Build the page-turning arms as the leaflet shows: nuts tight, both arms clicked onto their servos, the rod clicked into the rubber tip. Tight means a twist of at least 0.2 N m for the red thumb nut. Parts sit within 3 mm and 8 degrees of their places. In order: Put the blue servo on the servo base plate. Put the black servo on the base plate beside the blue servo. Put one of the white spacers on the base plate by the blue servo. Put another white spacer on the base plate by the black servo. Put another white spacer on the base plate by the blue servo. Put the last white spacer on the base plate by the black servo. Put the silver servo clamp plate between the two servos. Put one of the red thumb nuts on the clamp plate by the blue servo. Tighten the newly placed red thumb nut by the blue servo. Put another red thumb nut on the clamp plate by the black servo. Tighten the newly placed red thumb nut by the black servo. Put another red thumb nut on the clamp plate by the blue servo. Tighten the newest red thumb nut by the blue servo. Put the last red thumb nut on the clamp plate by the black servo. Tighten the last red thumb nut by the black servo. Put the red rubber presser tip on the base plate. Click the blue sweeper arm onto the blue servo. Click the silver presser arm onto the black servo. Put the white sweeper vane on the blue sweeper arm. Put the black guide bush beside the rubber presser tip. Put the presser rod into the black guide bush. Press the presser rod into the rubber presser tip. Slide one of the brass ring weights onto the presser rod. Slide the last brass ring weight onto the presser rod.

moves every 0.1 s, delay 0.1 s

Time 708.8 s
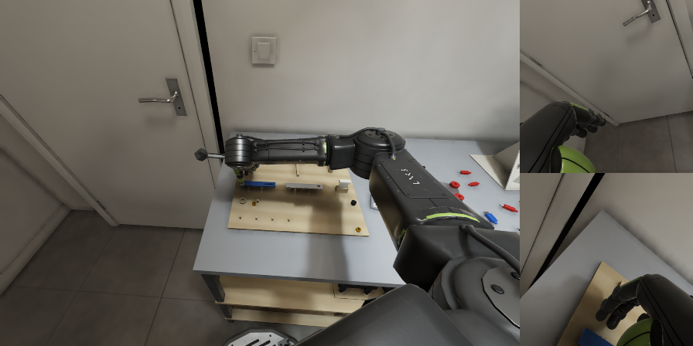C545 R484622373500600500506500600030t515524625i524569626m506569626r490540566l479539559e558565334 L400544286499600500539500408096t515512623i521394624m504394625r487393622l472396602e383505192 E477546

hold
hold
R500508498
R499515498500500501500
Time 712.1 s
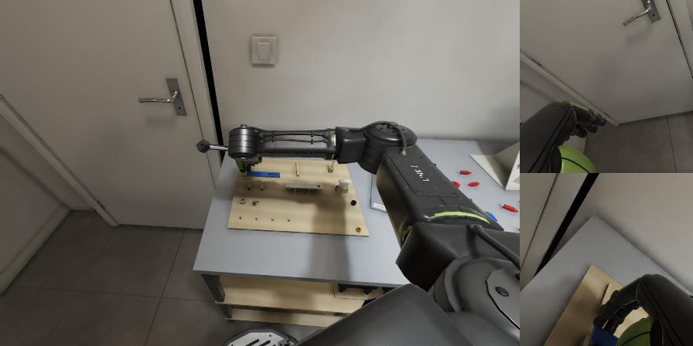C545 R487615371499600500508500600015t515531624i524560626m507561626r490542556l478542551e561562334 L400544286499600500539500408096t515512623i521394624m504394625r487393622l472396602e383506192 E477546

R535494489500516499500
R541498486500518499500
R544499486499519500500
R545499487499519500500
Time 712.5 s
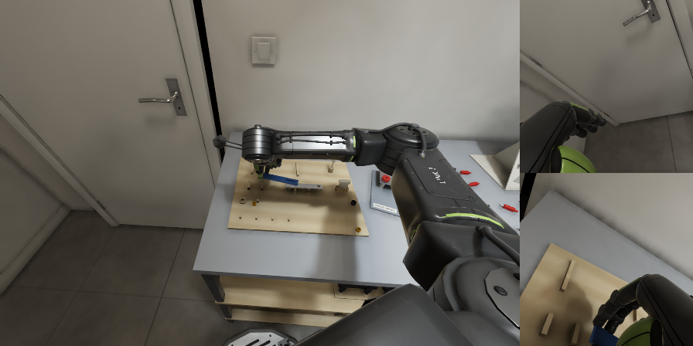C545 R503613366500600500532500595015t515531624i524560625m507561626r490543556l478542551e570561332 L400544286499600500539500408096t515512623i521394624m504394625r487393622l472396602e382506192 E477546

R546499488499518499500e526497490
R546500490499518499500e526495489
R547499492499519499500
R549499493499519499500
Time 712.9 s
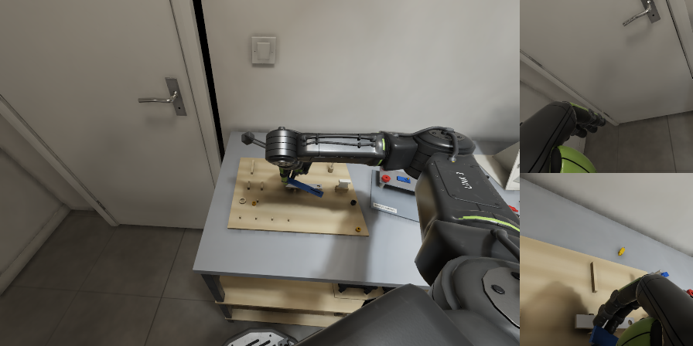C545 R523613362500600499557501582015t515531624i524560625m507561626r490543556l478542551e582560328 L400544286499600500539500408096t515512623i521394624m504394625r487393622l472396602e382506193 E477546

R550499495499518499500
R551499497499518499500
R550499498499518499500
R549499499500518499500
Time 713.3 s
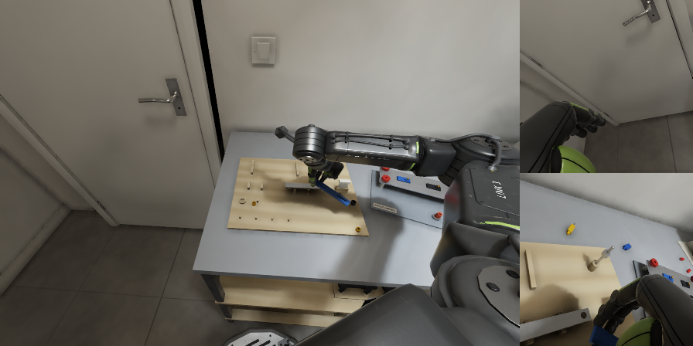C545 R544613360500600498578501563015t515531624i524560625m507561626r490543556l478542551e594559320 L400544286499600500539500408096t515512623i521394624m504394625r487393622l472396602e382505193 E477546

R549500499500519499500
R549499500499519500500
R549499501499518500500
R550499502500518499500
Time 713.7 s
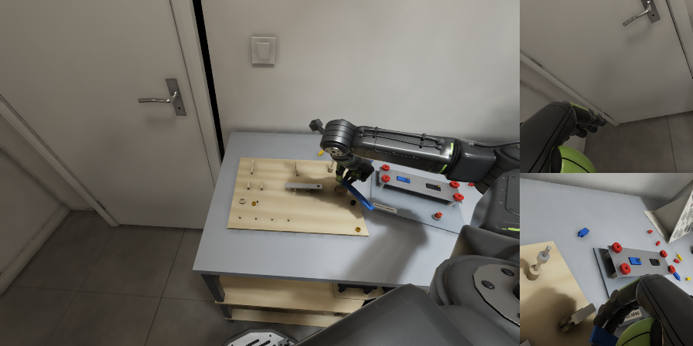C545 R566613360499600497592502539015t515531624i524560625m507561626r490543556l478542551e605556311 L400544286499600500539500408096t515512623i521394624m504394625r487393622l472396602e382505193 E477546

R549498503499518499500
R548498504499518499500
R547499506500518499500
R546499509500518499500
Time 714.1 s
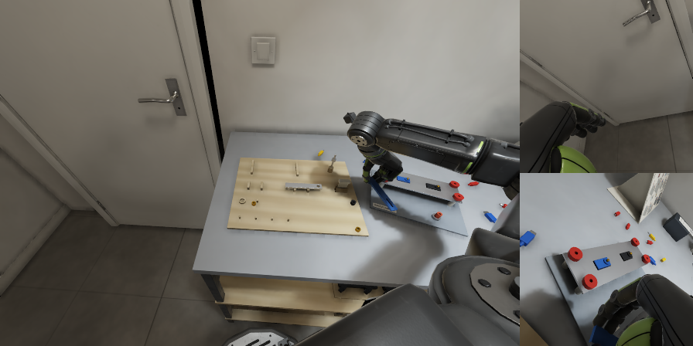C545 R587613362499600496599501512015t515531624i524560625m507561626r490543556l478542551e610554304 L400544286499600500539500408096t515512623i521394624m504394625r487393622l472396602e382505193 E477546

R545499511499518500500e501496500
R544499512499518500500
R544498513500519499500t503515496i499493498m499492497
R544500513500518499500
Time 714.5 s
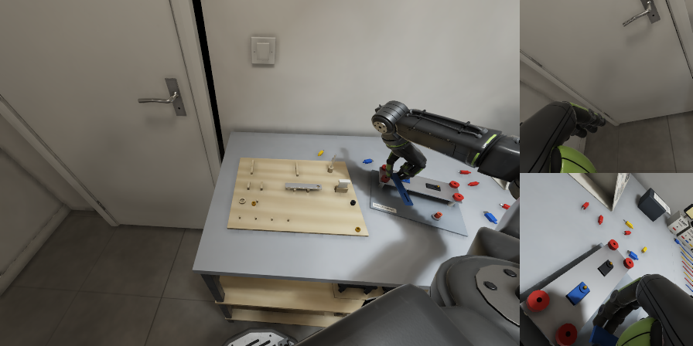C545 R607613368498600495599502484015t515531624i524560625m507561626r490543556l478542551e611552304 L400544286499600500540500408096t515512623i521394624m504394625r487393622l472396602e382505193 E477546

R539504512500515499500
R531508510500512499500
R517510505500507499500
R504509501
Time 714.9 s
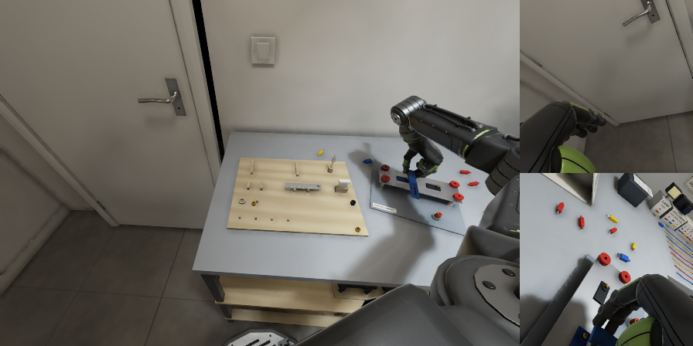C545 R623616372497600495593501463015t516531624i524561626m506561626r490543556l478542551e607555308 L400544286499600500540500408096t515512623i521394624m504394625r487393622l472396602e382505193 E477546

R499504499
R499500499
hold
hold
hold
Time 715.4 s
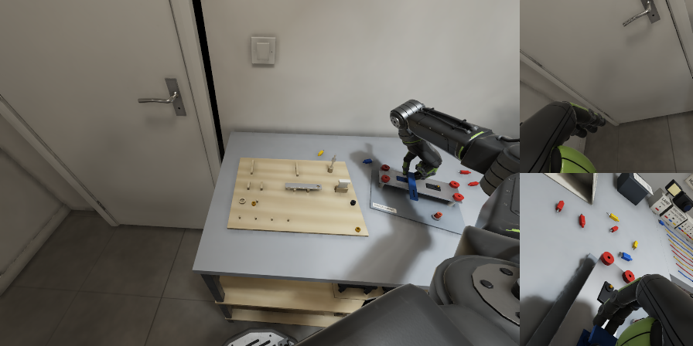C545 R623618373497600495593501463015t516531624i524561626m506561626r490543556l478542551e606556309 L400544286499600500540500408096t515512623i521394624m504394625r487393622l472396602e382505193 E477546

hold
R498498499t500515496m500493497
hold
hold
R499498499
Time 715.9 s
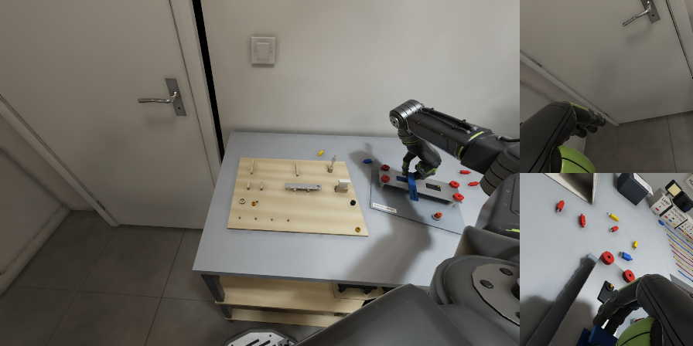C545 R623618373497600495593501463015t516531624i524561626m506561626r490543556l478542551e606556309 L400544286499600500540500408096t515512623i521394624m504394625r487393622l472396602e382505193 E477546

hold
hold
R500500499500501500500t502523492i498488496m499489495
R501501499501502500500t503530487i497485494m499486493
R501502499501502499500t503531487i497485494m499485493
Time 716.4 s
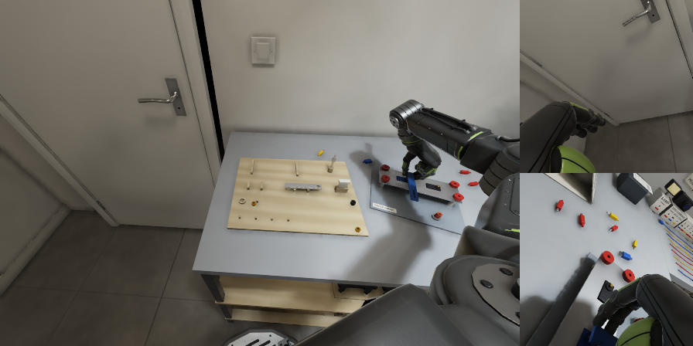C545 R623618373497600496592501462014t515531624i525560626m506561626r490543556l478542551e606556310 L400544286499600500540500408096t515512623i521394624m504394625r487393622l472396602e382505193 E477546

R501501499500502499500t504531487i496484494
R500500500m500484492
hold
hold
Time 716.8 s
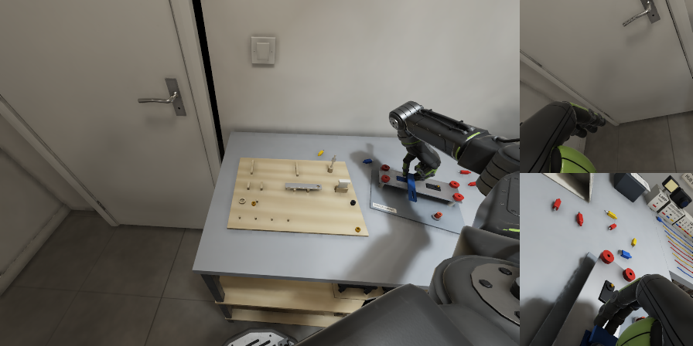C545 R624619373498600496592500460014t515532624i523560626m507561625r490543556l478542551e605556310 L400544286499600500540500408096t515512623i521394624m504394625r487393622l472396602e382505193 E477546

hold
R499499499500500499500
R498500499500499498500
hold
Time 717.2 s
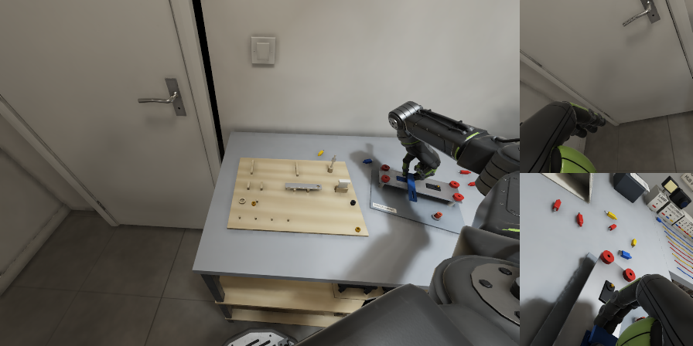C545 R624620373499600496592499460014t516532624i523560626m508561625r490543556l478542551e605557310 L400544286499600500540500408096t515512623i521394624m504394625r487393622l472396602e382505193 E477546

R500500499
R500501499
hold
hold
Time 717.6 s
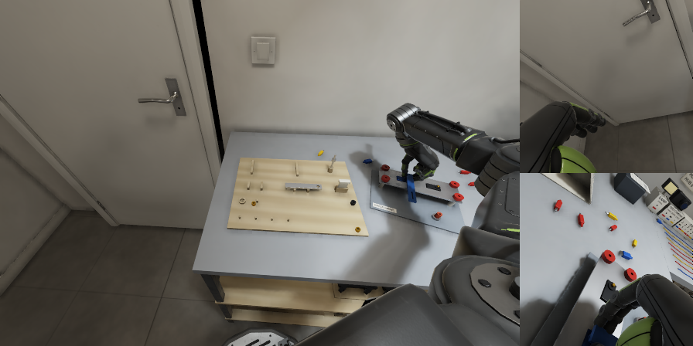C545 R624621373500600496592499461014t516532624i523560626m508561625r490543556l478542551e605557310 L400544286499600500539500408096t515512623i521394624m504394625r487393622l472396602e382505193 E477546

hold
R499500499
R499502499
R500503499
R500503499
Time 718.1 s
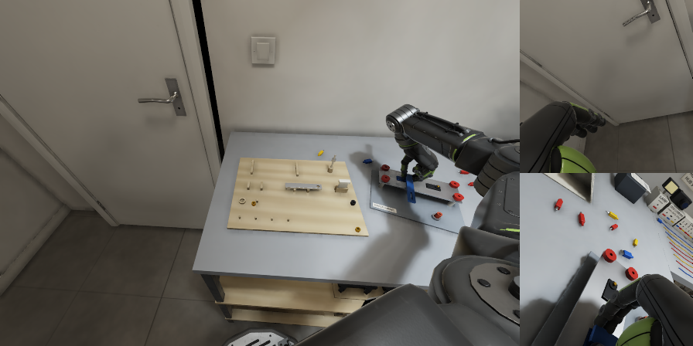C545 R624621373500600496592499461014t516532624i523560626m508561625r490543556l478542551e605557311 L400544286499600500540500408096t515512623i521394624m504394625r487393622l472396602e382505193 E477546

hold
R499503499
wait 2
R500504499
R500505499
R499506499
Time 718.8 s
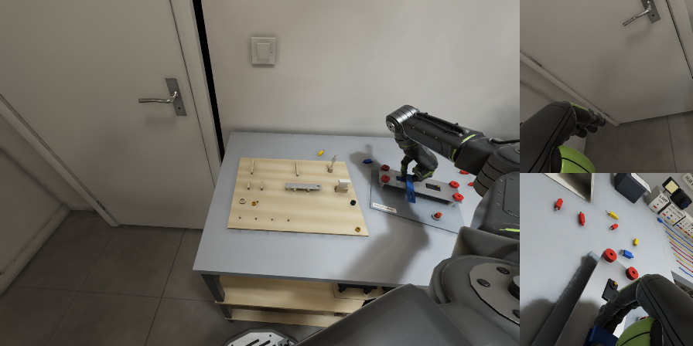C545 R624622373500600496592499461014t516532624i523560626m508560625r490543556l478542551e605557311 L400544286499600500539500408096t515512623i521394624m504394625r487393622l472396602e382505193 E477546

R499507499
hold
hold
hold
hold
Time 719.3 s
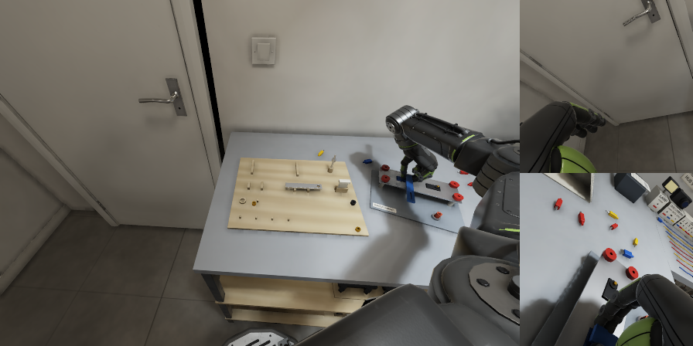C545 R624622374500600497592499460014t516532624i523560626m508560625r490543556l478542551e605558311 L400544286499600500539500408096t515512623i521394624m504394625r487393622l472396602e382506193 E477546

hold
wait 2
R500508499
R500509499
R500510500
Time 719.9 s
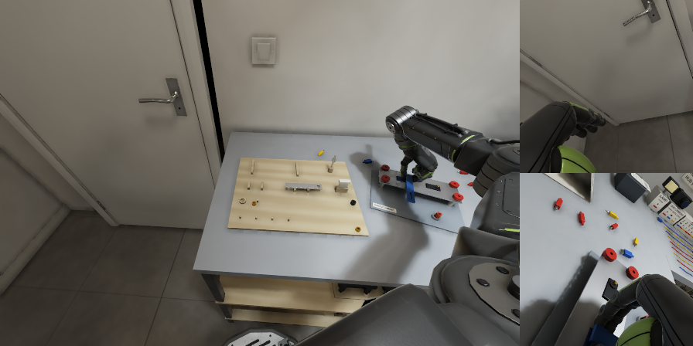C545 R624622374500600497592499460014t516531624i523560626m508560625r490543556l478542551e605558311 L400544286499600500539500408096t515512623i521394624m504394625r487393622l472396602e382506193 E477546

R499510500
Rt503531487i498483494m497486494
hold
hold
